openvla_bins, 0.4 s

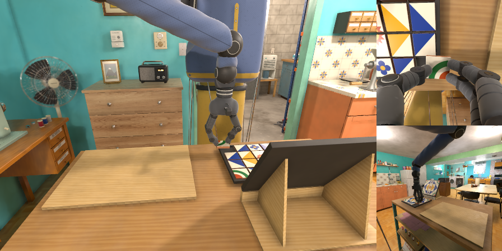R 137 55 819, 1 92 38, -100 1 0, 28, tips 0 -26 176, 15 25 178, -15 25 178. Camera 1296, -2 -92 -39

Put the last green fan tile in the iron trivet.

148 135 141 128 116 121 23 128 128 128 128 128 128 128 128 128
